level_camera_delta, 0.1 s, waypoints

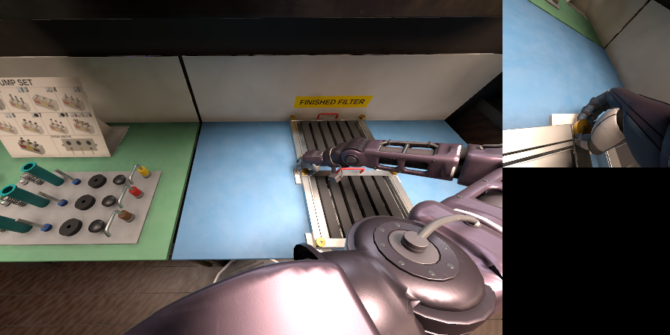R 202 527 339, 1 100 0, -76 1 65, 17, tips 11 25 104, 21 53 105, 5 57 105, -8 33 52, -17 33 47. Base. Head -20 56. Camera 572, 0 83 56, 100 0 0

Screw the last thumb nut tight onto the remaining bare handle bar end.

R500499502501561500483t506528487i497488496m499485493r500500497l500501497 B500500500 E501500
